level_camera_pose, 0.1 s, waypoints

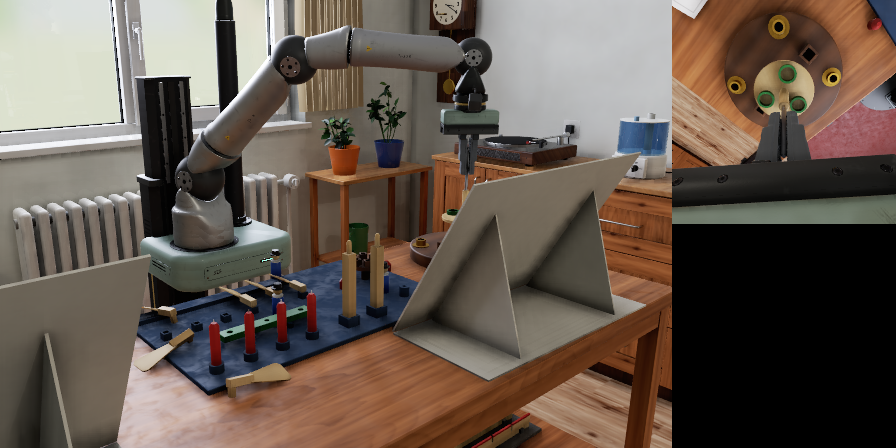R 271 235 1291, 0 100 1, -100 0 1, 5. Base. Camera 431, 0 26 96, 100 1 0
R568559573500600501400500501005 B500500500

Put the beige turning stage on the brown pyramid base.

R568559573500600501400500500000
